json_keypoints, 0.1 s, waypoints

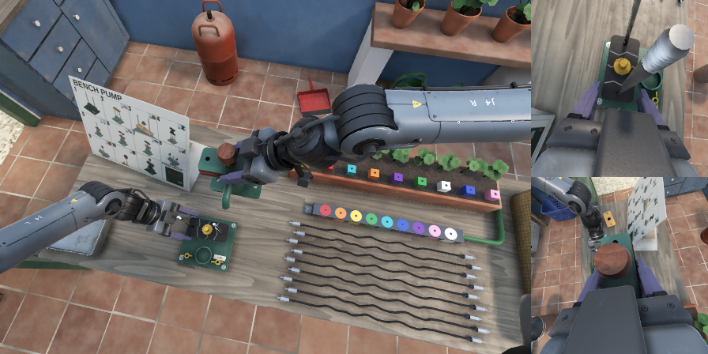R 444 11 386, 28 67 -69, 92 -39 0, 60. L 407 194 74, -25 -58 -78, -92 40 0, 68. Base. Camera 214 -12 880, 35 -8 -93, -21 -98 0
{"right": {"points": [410.4, -69.6, 468.7, 407.6, 26.5, 386.5, 481.0, -4.8, 386.2]}, "left": {"points": [437.4, 263.1, 167.1, 367.0, 211.4, 73.9, 447.3, 176.3, 74.0]}, "base": [0.0, 0.0, 0.000]}

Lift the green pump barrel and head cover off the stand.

{"right": {"points": [421.1, -92.9, 470.1, 423.6, 1.7, 388.4, 487.7, -25.9, 388.3]}, "left": {"points": [435.8, 258.3, 160.5, 365.6, 206.6, 67.1, 446.0, 171.6, 67.2]}, "base": [0.1, 0.2, 0.001]}
